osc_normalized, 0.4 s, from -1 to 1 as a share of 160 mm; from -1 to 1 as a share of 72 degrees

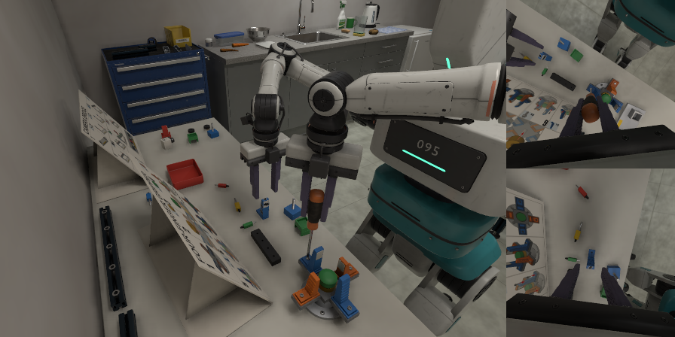R 385 -275 111, 0 0 -100, -100 3 0, 52. L 402 -52 216, 0 0 -100, -62 78 0, 30. Base. Camera 726 263 636, -40 -71 -57, -86 50 -2

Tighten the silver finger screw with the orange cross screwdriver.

[0.000, 0.000, 0.000, 0.000, 0.000, 0.000, 0.19, -0.004, 0.000, -0.061, 0.002, 0.005, 0.020, 1.00, 0.000, 0.000, 0.000]
